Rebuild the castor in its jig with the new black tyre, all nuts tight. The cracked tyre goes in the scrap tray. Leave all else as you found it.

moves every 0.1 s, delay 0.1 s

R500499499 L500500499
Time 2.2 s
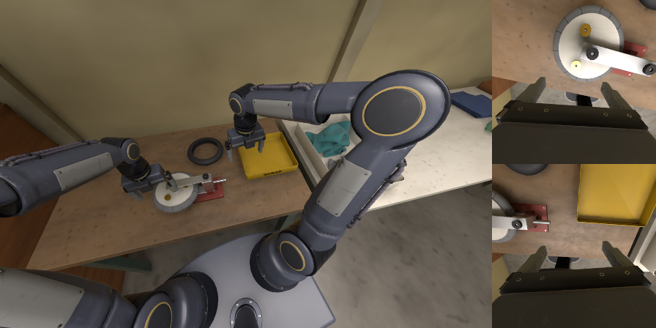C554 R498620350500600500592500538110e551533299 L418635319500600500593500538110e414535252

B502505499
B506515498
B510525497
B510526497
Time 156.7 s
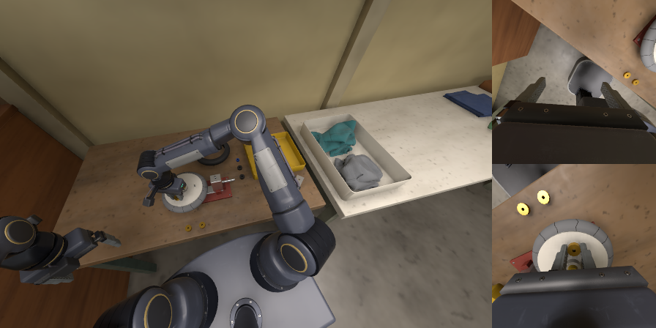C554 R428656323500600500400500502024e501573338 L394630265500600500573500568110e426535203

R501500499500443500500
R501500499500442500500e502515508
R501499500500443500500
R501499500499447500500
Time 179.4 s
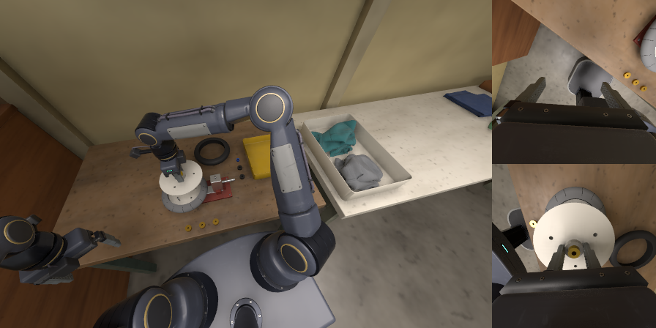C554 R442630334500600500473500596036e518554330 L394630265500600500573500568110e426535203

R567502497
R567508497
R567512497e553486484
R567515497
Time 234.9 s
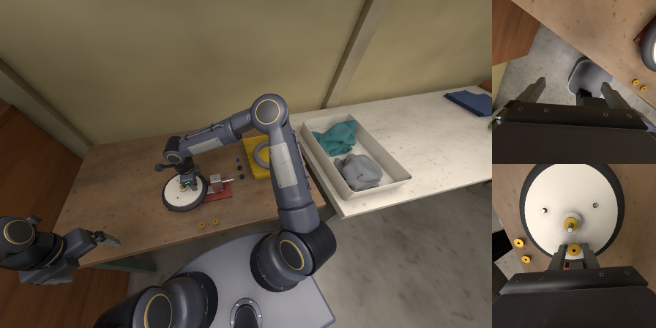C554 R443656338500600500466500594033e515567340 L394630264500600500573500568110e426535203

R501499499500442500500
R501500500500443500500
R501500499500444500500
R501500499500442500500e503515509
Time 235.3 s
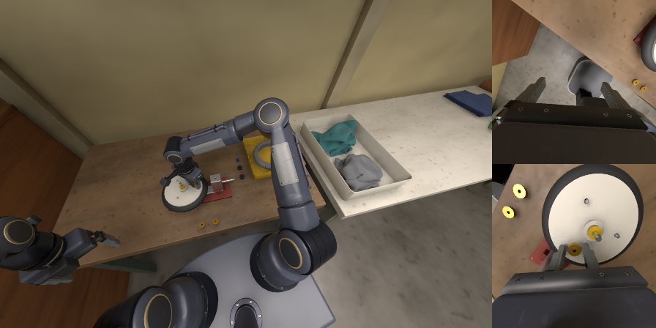C554 R443656338500600500407500538033e517572344 L394630264500600500573500568110e426535203

R501499499500441500500
R501499500500443500500
R501499499500444500500e502513506
R501500499500443500500
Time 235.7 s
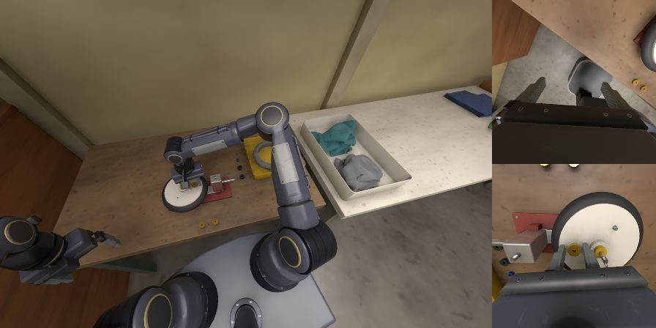C554 R443656338500600500415500447033e518579347 L394630264500600500573500568110e426535203

R501500499500446500500
R500499500500466501500
hold
R501499499500498500500
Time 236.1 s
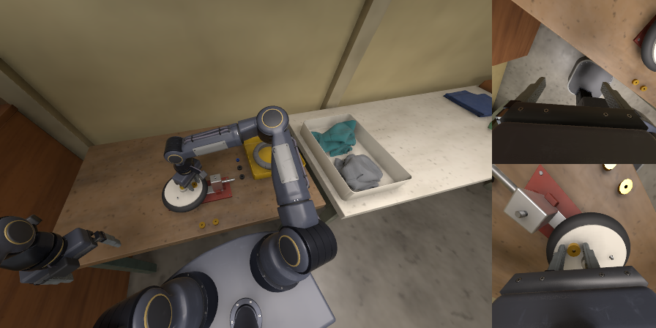C554 R443656338500600500461500408033e519582349 L394630264500600500573500568110e426535203

hold
hold
R501500500
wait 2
R501499499500501500467
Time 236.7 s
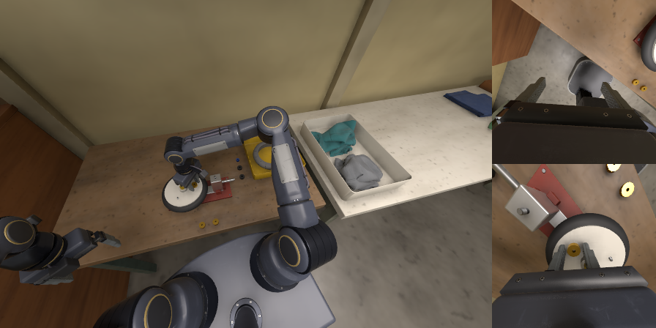C554 R443656338500600500462500408033e519582349 L394630264500600500573500568110e426535203

R501499499500503500500
R501499499500508500500e501502501
R501499500500516500500
R501499500500533501500
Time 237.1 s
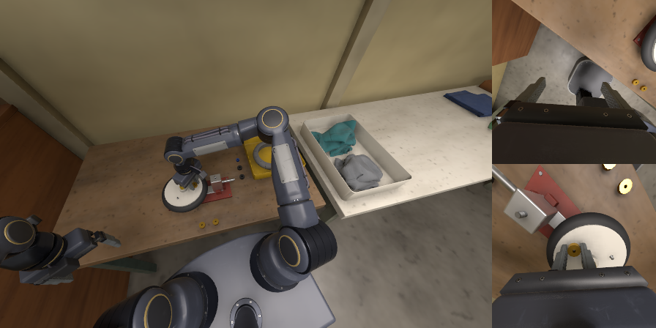C554 R443656337500600500454500411025e519582349 L394630264500600500573500568110e426535203

R501499500501549500500
R501499499500556500500e498489495
R501499500500558500500
R501499500500558500500
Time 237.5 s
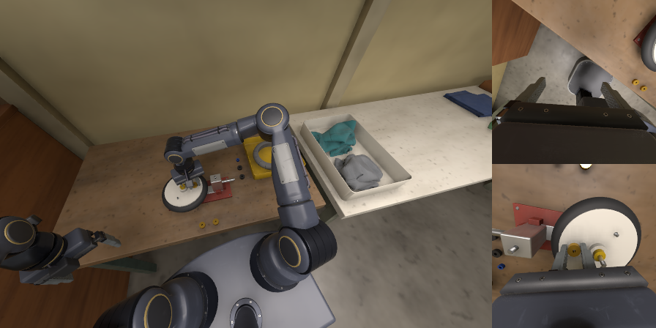C554 R443656337500600499404499471025e518577347 L394630264500600500573500568110e426535203

R501499500501557500500e496488493
R501499500501557500500
R502499500500557500500
R502499500500558499500
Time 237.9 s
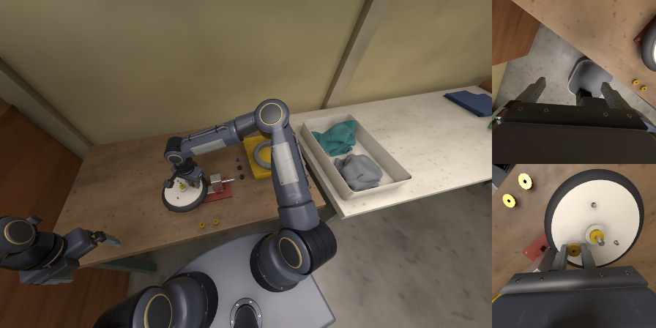C554 R443656338499600500414499551025e517571343 L394630264500600500573500568110e426535203

R502499499500558499500e495488491
R502499499500558500500
R502499499500558500500
R502499500500557499500e494488490
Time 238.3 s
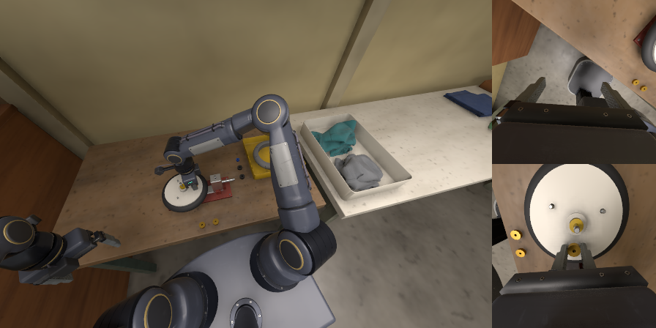C554 R443656337499600500471500596025e516567340 L394630264500600500573500568110e426535203

R502499499500557499500
R502499499500558500500
R502499499500557500500
R502499499500556500500e493490490
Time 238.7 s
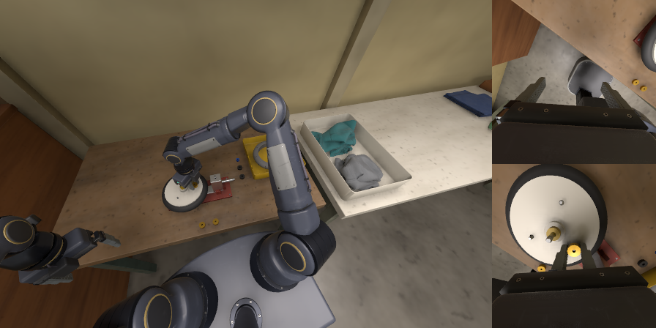C554 R443656338500600500561500579025e512560334 L394630264500600500573500568110e426535203

R501499499500557500500
R501499499500557500500
R501499499500558500500
R501499499500558500500
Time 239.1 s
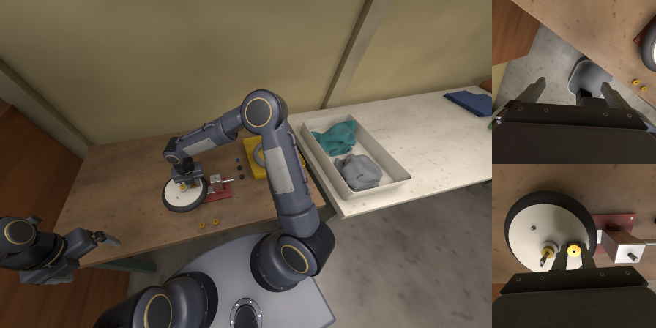C554 R443656338500600500600500508025e509556329 L394630264500600500573500568110e426535203

R501500499500557500500e493492488
R501500499500557500500
R501500500500554501500
R500499500500534500500
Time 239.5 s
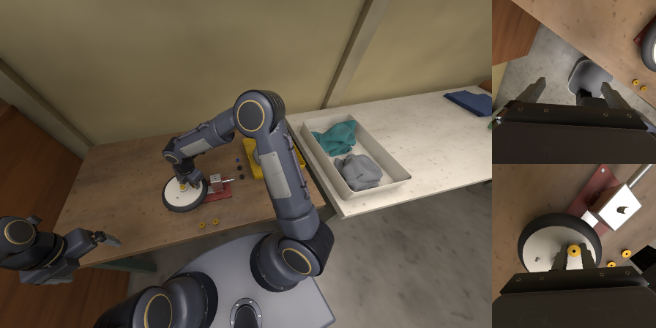C554 R443656338500600500574500433025e505552323 L394630265500600500573500568110e426535203

R500499500500513500500
hold
hold
hold
R500499499501498501510
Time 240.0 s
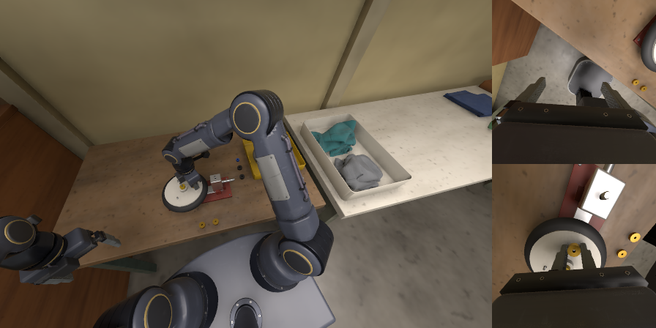C554 R443656338500600500566500425025e504552322 L394630265500600500573500568110e426535203

R500499499501497501508
R500499499500492500500
R501500499500483500500
R502500500500467500500
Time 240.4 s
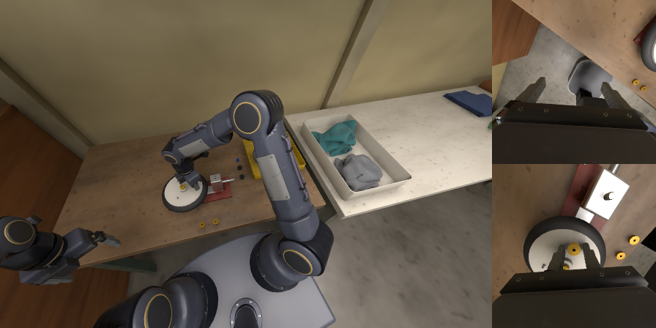C554 R443656338500600500575500434033e505552323 L394630265500600500573500568110e426535203

R501499499500452500500e510509515
R501499500500444500500
R502500500500443500500
R502499500500443500500
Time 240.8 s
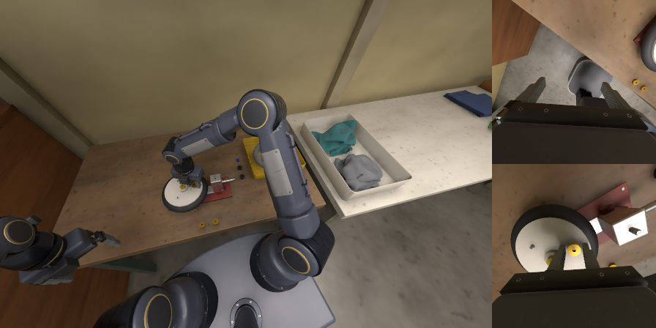C554 R443656338500600500600500493033e508555327 L394630264500600500573500568110e426535203

R501499499500443500500
R501500499500442500500e508513515
R501500499500444500500
R501499500500443500500
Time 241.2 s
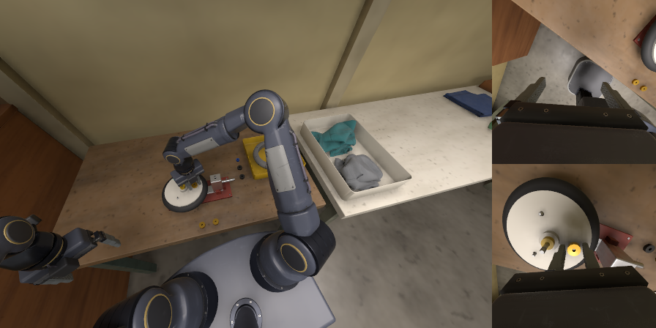C554 R443656338500600500572500569033e511559333 L394630265500600500573500568110e426535203

R501499499500442500500
R501499499500442500500e506514513
R501500499500443500500
R501500500500443500500
